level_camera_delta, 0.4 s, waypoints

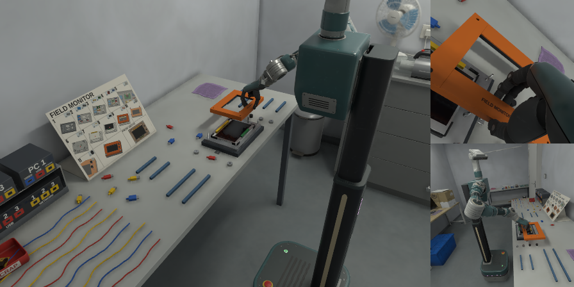R 149 801 1477, -2 100 1, -85 -3 52, 26, tips 15 26 124, 24 68 125, 6 68 125, -10 42 56, -22 42 51. Base. Camera 1715, -1 57 82, 100 2 0

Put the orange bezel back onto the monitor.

R477509380501500501486t503527491i498487496m499486495r500500500l500500500 B500500500
